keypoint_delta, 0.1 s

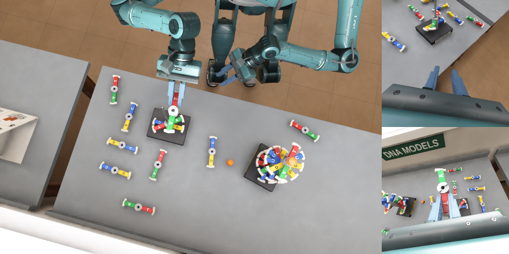R -36 762 233, -13 72 -68, -98 0 19, 15. L 125 986 388, -65 72 -25, -35 0 94, 30. Base. Camera 1110, 1 98 20, 100 -1 0

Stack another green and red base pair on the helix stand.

R500502507461500507492500507 L500500500
